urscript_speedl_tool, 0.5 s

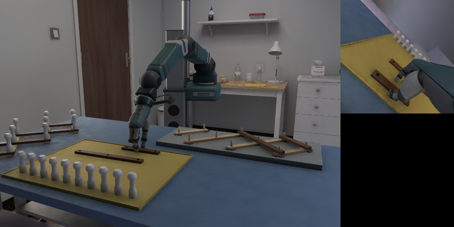R -104 321 929, 0 100 0, -40 0 -92, 16, tips 15 25 125, 15 69 125, 6 43 74. Base. Camera 1127, 0 22 98, 100 1 0

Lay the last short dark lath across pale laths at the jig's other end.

speedl(in_tool([0.001, 0.000, 0.010, 0.00, 0.00, 0.00]), a=5)
rq_move(255)
set_thumb([0.002, 0.010, -0.003])
set_index([0.002, -0.015, -0.003])
set_middle([0.000, 0.000, -0.002])
set_base([0.000, 0.000, 0.000])
